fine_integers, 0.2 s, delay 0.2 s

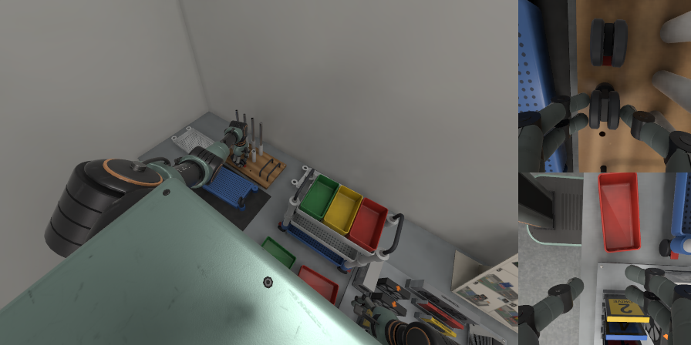R 235 -216 172, 4 16 -99, 99 10 5, 42, tips 0 -30 145, 12 29 147, -12 29 147. L 537 490 63, 0 0 -100, 100 -1 0, 31, tips 0 24 145, 12 -23 147, -12 -24 146. Base. Head 37 55. Camera 110 45 828, 45 35 -82, 61 -79 0
23537,-21622,17204,-20430,-22701,-2181,4175,0,-3009,14518,1152,2885,14684,-1151,2866,14659,53676,48963,6309,22285,22121,-2,3072,0,2414,14528,1152,-2308,14662,-1152,-2428,14625,0,0,0,6533,9600

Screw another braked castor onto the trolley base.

23536,-21620,17202,-20431,-22702,-2191,4164,0,-3038,14524,1152,2870,14608,-1151,2898,14624,53682,48962,6303,22284,22121,-4,2488,0,2130,14532,1152,-2007,14683,-1151,-2068,14631,-11,16,-2,6531,9601
